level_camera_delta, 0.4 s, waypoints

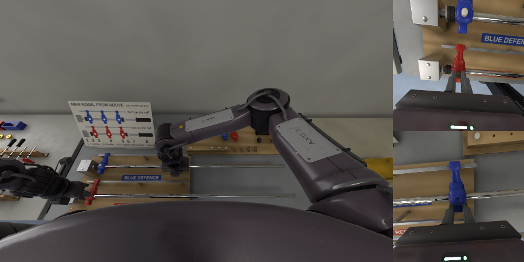R -85 632 195, 0 100 1, 100 0 1, 19. L -450 597 91, 0 100 0, 100 0 0, 10. Base. Head 0 56. Camera 712, 0 83 56, 100 0 0

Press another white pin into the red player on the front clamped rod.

R500499500501500500492 L500517500500500500490 E500500
